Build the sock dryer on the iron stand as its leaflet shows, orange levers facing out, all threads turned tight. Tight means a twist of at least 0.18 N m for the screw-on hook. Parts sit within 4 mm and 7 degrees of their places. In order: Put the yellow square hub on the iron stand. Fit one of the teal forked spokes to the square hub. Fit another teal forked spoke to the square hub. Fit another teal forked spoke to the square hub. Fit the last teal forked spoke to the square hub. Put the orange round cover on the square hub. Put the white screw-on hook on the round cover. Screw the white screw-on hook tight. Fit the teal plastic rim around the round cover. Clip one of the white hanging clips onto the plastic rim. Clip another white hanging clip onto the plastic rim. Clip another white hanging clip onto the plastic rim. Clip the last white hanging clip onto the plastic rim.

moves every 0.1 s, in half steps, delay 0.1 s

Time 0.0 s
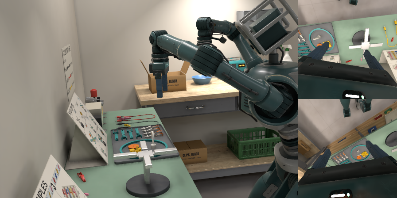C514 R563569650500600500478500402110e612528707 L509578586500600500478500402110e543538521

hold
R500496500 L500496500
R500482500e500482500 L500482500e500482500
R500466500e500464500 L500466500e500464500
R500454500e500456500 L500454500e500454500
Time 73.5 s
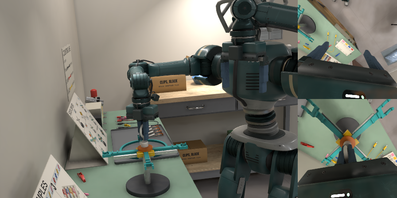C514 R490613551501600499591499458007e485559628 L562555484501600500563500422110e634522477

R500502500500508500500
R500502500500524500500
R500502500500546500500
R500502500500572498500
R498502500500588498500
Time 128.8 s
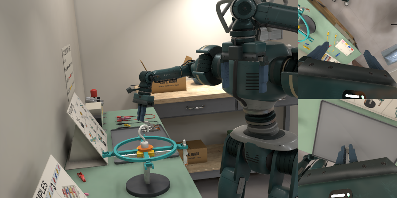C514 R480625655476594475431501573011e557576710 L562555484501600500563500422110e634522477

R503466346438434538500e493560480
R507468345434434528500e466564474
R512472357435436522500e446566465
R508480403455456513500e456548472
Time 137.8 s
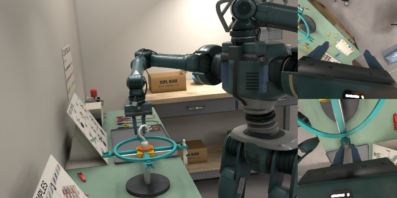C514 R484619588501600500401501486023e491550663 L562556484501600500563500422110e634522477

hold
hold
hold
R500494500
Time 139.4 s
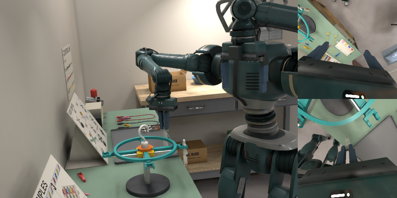C514 R512617591500600500413500549011e492550665 L562556484501600500563500422110e634522477

R587500411498580498500
R572500398498580498500
R560500388498580498500e501486350
R541500381500580500500e512488363
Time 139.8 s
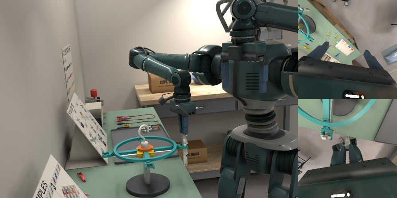C514 R531617568501600500462501592011e486545628 L562555484501600500563500422110e634521477

R525500376500580500500e523496376
R507500373498580498500e530500394
R489500372498580500500e531506410
R467500378498580500500e532506424
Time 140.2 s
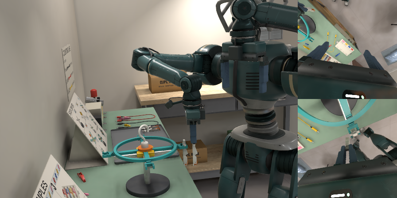C514 R534617545501600500512500599011e491544609 L562556484501600500563500422110e634521477

R451500383498580500500e532508434
R434500392500580500500
R420500400500578500500
R403500415500578502500
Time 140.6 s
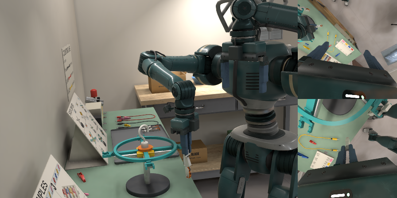C514 R522617518501600500571499571011e500547590 L562556484501600500563500422110e634522477

R392500432500578502500
R389500458498574502500
R397500480498566502500
R422500499500548502500
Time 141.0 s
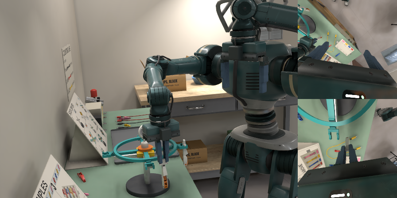C514 R503617508501600500595499530011e504551584 L562556484501600500563500422110e634522477

R450500509500528502500
R475500509500514502500
hold
R498498500500500500500
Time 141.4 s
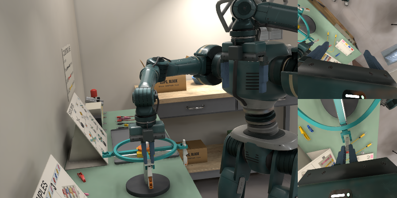C514 R494617509500600500599500511011e504552584 L562555484501600500563500422110e634522477

hold
R500500500
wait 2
R503502514500498500500
R504504528
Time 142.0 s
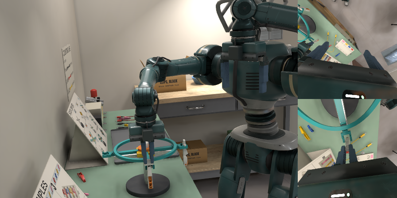C514 R494617509500600500599500512011e504552584 L562556484501600500563500422110e634522477

R500504528500498500500
R499504520
R501506510
R498508504
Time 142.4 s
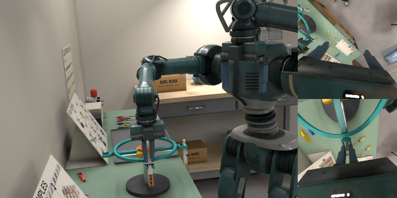C514 R494618514500600500599500513011e500551589 L562556484501600500563500422110e634522477

R500510500
R500508500
R500506500
hold
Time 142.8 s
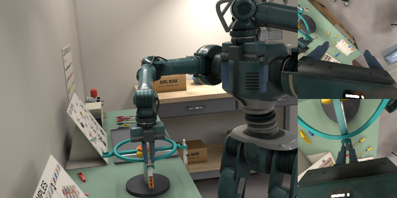C514 R494620515500600500599500513011e500552589 L562556484501600500563500422110e634522477

hold
R500500500500500500512
hold
hold
hold
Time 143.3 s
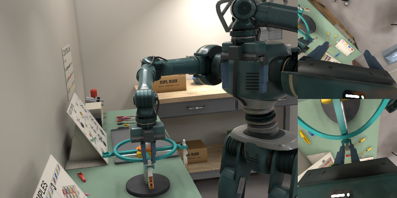C514 R494620515500600500599500513022e499552589 L562556484501600500563500422110e634522477

R500496500
R500480500
R500456502500500500511
R499426512500498500500
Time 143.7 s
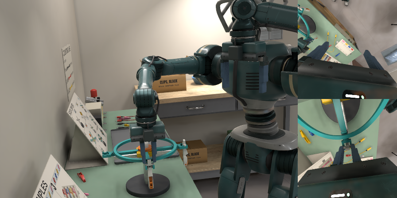C514 R494617515500600500599500513023e499549590 L562556484501600500563500422110e634522477

R500406528500494500500
R497410558498484498500
R495428588496474498500
R492452611494470498500
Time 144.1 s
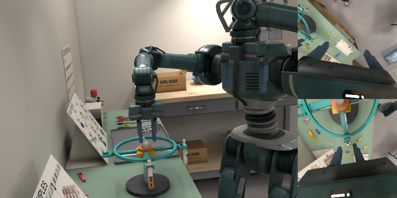C514 R494601521500600500598500519034e496541598 L562556484500600500563500422110e634522477

R491472621496468498500
R493488625498468496500
R493500627498470496500
R493510627496472496500
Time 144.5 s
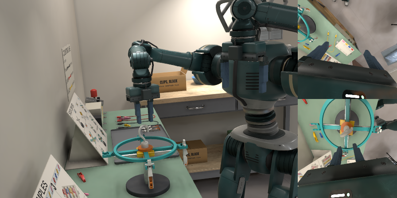C514 R491593549502600495590500543034e487538632 L562556484501600500563500422110e634522477

R493514627496472496500
R493520625498472498500
R493524625500472498500
R493528625500472496500
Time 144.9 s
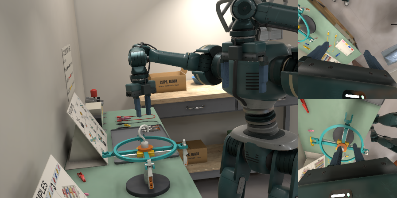C514 R489596576504600493579501561034e490545660 L562556484501600500563500422110e634522477

R493530625498472496500
R493532625498472496500
R495534622500474496500
R495536620500474496500
